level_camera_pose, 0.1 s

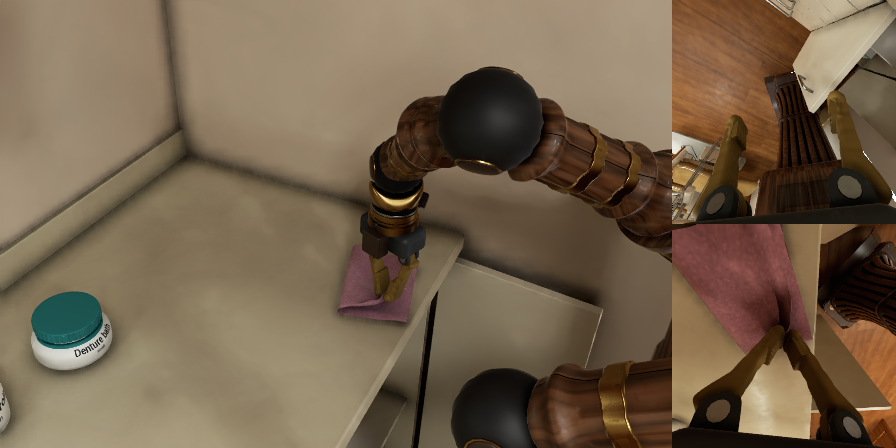R 89 693 820, 0 100 0, 69 0 -73, 1. L 121 597 322, 0 100 0, -32 0 95, 100. Camera 1631, 1 58 82, 100 -2 0
R522673455500600500569500427001 L530649331500600500468500595100

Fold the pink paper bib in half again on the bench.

R523677455500600500560500420000
